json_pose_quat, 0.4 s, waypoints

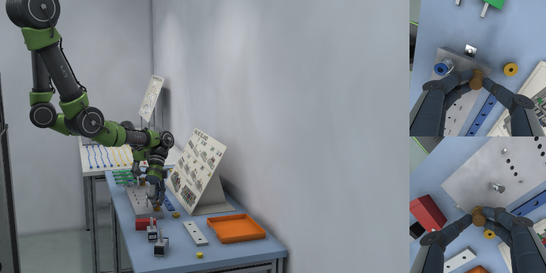R 457 -62 861, 0 1 -100, 54 84 1, 14, tips 0 -16 144, 12 15 146, -12 15 146. L 460 256 861, 0 0 -100, 95 31 0, 13, tips 0 15 145, 12 -16 147, -12 -15 146. Base. Camera 172 -1632 1453, 29 94 -21, 96 -29 0
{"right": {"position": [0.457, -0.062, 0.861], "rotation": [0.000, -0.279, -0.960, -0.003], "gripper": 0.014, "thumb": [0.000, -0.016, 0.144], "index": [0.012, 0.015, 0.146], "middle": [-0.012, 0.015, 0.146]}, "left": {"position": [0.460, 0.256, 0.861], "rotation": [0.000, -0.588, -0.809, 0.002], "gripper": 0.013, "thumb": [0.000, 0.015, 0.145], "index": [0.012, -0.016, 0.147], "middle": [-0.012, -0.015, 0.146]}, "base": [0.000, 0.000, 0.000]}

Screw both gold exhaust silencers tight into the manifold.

{"right": {"position": [0.459, -0.063, 0.862], "rotation": [-0.003, 0.190, -0.982, -0.001], "gripper": 0.022, "thumb": [0.000, -0.020, 0.144], "index": [0.012, 0.018, 0.146], "middle": [-0.012, 0.019, 0.146]}, "left": {"position": [0.459, 0.256, 0.861], "rotation": [0.000, -0.383, -0.924, 0.001], "gripper": 0.026, "thumb": [0.000, 0.023, 0.145], "index": [0.012, -0.023, 0.146], "middle": [-0.012, -0.023, 0.146]}}
